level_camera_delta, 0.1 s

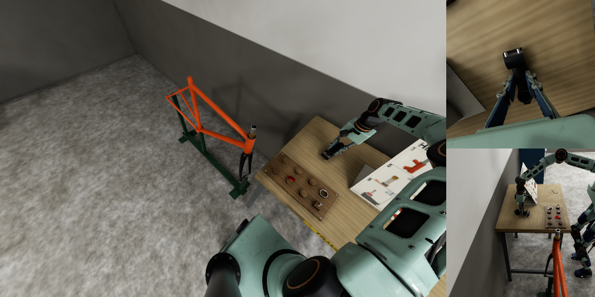R 581 660 409, -1 100 0, -54 0 84, 26. Base. Camera 683, 0 85 53, 100 0 0

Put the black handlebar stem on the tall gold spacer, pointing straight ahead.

R498479500500500500491 B500500500
